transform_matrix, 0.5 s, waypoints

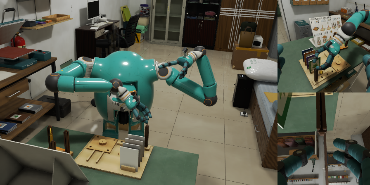R 400 126 191, 22 70 -68, -95 30 0, 31, tips 0 -25 146, 12 24 147, -12 23 147. L 280 247 413, 59 -75 -29, -78 -62 3, 126, tips 0 75 145, 12 -74 147, -12 -74 147. Base. Camera 1618 30 873, -91 4 -40, 2 100 4
right matrix: -0.204 -0.955 0.216 0.400 -0.652 0.297 0.698 0.126 -0.730 0.002 -0.683 0.191; gripper: 0.031; thumb: 0.000 -0.025 0.146; index: 0.012 0.024 0.147; middle: -0.012 0.023 0.147
left matrix: 0.198 -0.784 0.589 0.280 -0.212 -0.621 -0.755 0.247 0.957 0.025 -0.289 0.413; gripper: 0.126; thumb: 0.000 0.075 0.145; index: 0.012 -0.074 0.147; middle: -0.012 -0.074 0.147
base: 0.000 0.000 0.000

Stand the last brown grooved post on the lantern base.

right matrix: -0.193 -0.958 0.214 0.403 -0.650 0.288 0.703 0.126 -0.735 -0.004 -0.678 0.154; gripper: 0.025; thumb: 0.000 -0.021 0.146; index: 0.012 0.019 0.147; middle: -0.012 0.019 0.147
